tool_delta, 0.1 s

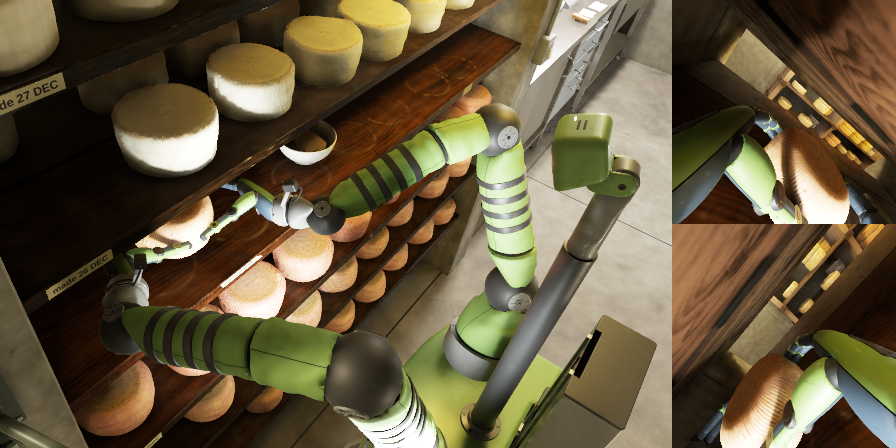R -191 776 807, -91 19 -37, -38 1 93, 118, tips 11 -23 142, 21 112 142, 5 111 143. L -255 774 741, 36 28 89, 92 3 -39, 118, tips 12 20 143, 21 -115 142, 5 -113 143. Camera 2121, 7 69 72, 99 -10 0

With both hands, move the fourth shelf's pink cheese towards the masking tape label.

R505465556525501494486t504508503i501490502m501493501 L479503450519500496486t504496501i502509502m502507501
